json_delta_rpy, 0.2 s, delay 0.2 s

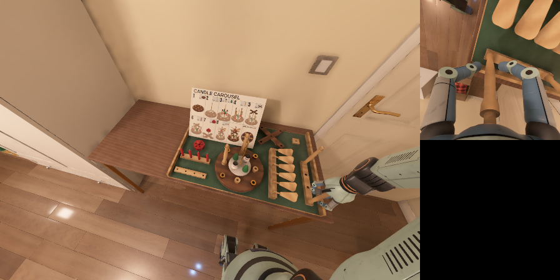R 319 -199 108, 0 0 -100, 99 -16 0, 35, tips 0 -26 146, 22 13 147, -22 13 147. Base. Camera 44 228 743, 57 15 -81, 25 -97 0

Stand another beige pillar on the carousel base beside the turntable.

{"arm": {"position": {"x": -0.1, "y": 0.1, "z": -1.0}, "grip": 0.17, "index": {"index_x": -1.5, "index_y": -0.3, "index_z": 0.0}}}
